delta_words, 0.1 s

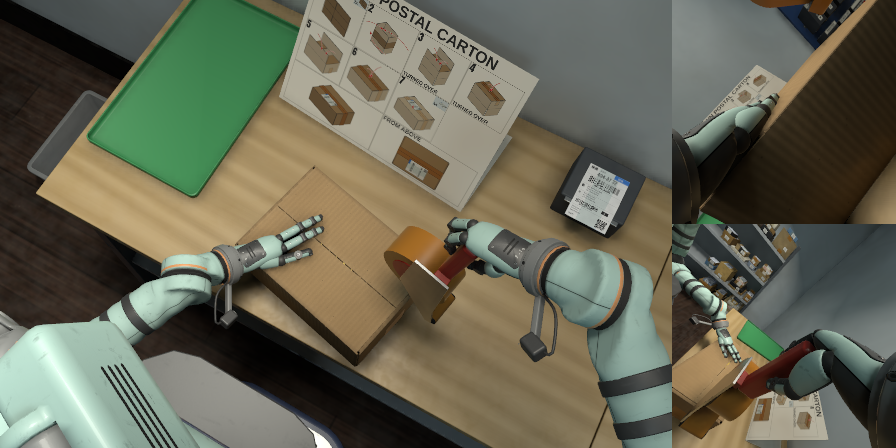R 168 838 276, -18 97 19, -70 -26 66, 17, tips 14 24 104, 19 53 105, 4 54 105. L -70 1179 387, 37 90 24, -75 44 -49, 24, tips 46 -88 62, 22 -120 81, 4 -129 86. Base. Camera 1245, 1 94 35, 100 -1 0

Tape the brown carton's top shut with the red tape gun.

R left 38 up 14 away 30 tipaway 1 cw 1 tipleft 1 close 15t500524491i498485494m500491496 L left 1 down 9 tipnear 1 tipleft 2 close 15t502501500i500507508m501511510 B500500500
